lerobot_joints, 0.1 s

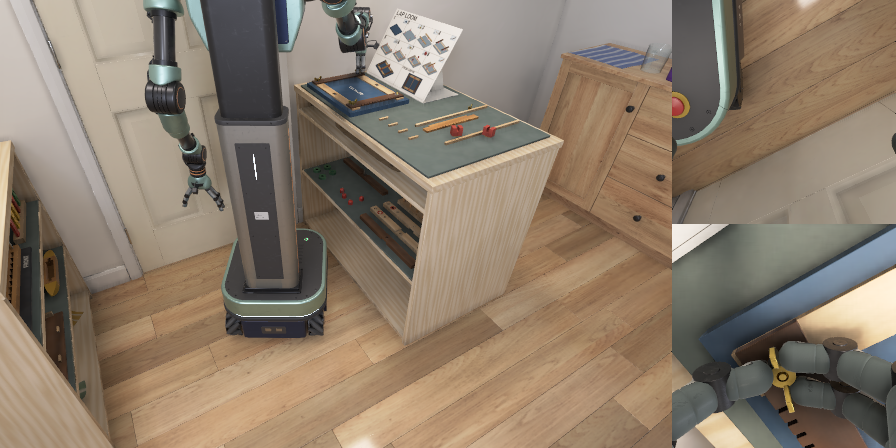R joints 42 13 54 9 -96 169, 616 -356 843, 0 0 -100, -100 -6 0, 6, tips 0 -15 130, 12 6 130, -12 11 132. L joints -32 4 66 0 -35 -89, 80 286 489, 0 6 -100, 3 100 6, 126, tips 0 75 145, 12 -74 147, -12 -74 147. Torso joints 737. Base. Camera -1280 -248 1480, 78 0 -62, 0 -100 0
{"right_j1.pos": 41.9, "right_j2.pos": 12.7, "right_j3.pos": 53.7, "right_j4.pos": 9.4, "right_j5.pos": -96.2, "right_j6.pos": 169.2, "right_grip.pos": 4, "right_thumb_x.pos": 0.0, "right_thumb_y.pos": -14.6, "right_thumb_z.pos": 129.6, "right_index_x.pos": 11.5, "right_index_y.pos": 5.7, "right_index_z.pos": 129.7, "right_middle_x.pos": -11.5, "right_middle_y.pos": 10.5, "right_middle_z.pos": 131.7, "left_j1.pos": -31.9, "left_j2.pos": 4.1, "left_j3.pos": 66.3, "left_j4.pos": 0.1, "left_j5.pos": -34.6, "left_j6.pos": -89.4, "left_grip.pos": 100, "left_thumb_x.pos": 0.0, "left_thumb_y.pos": 75.1, "left_thumb_z.pos": 145.4, "left_index_x.pos": 11.5, "left_index_y.pos": -74.1, "left_index_z.pos": 146.5, "left_middle_x.pos": -11.5, "left_middle_y.pos": -74.1, "left_middle_z.pos": 146.5, "t1.pos": 737.3, "forward.pos": 0.0, "left.pos": 0.0, "turn_left.pos": 0.0}

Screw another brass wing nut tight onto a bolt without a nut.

{"right_j1.pos": 42.1, "right_j2.pos": 12.9, "right_j3.pos": 54.7, "right_j4.pos": 9.5, "right_j5.pos": -97.5, "right_j6.pos": 164.8, "right_grip.pos": 9, "right_thumb_x.pos": 0.0, "right_thumb_y.pos": -17.6, "right_thumb_z.pos": 129.1, "right_index_x.pos": 11.5, "right_index_y.pos": 9.2, "right_index_z.pos": 129.6, "right_middle_x.pos": -11.5, "right_middle_y.pos": 14.1, "right_middle_z.pos": 131.1, "left_j1.pos": -31.9, "left_j2.pos": 4.1, "left_j3.pos": 66.3, "left_j4.pos": 0.1, "left_j5.pos": -34.6, "left_j6.pos": -89.4, "left_grip.pos": 100, "left_thumb_x.pos": 0.0, "left_thumb_y.pos": 75.2, "left_thumb_z.pos": 145.4, "left_index_x.pos": 11.5, "left_index_y.pos": -74.1, "left_index_z.pos": 146.5, "left_middle_x.pos": -11.5, "left_middle_y.pos": -74.1, "left_middle_z.pos": 146.5, "t1.pos": 737.3, "forward.pos": -0.1, "left.pos": 0.0, "turn_left.pos": 0.0}
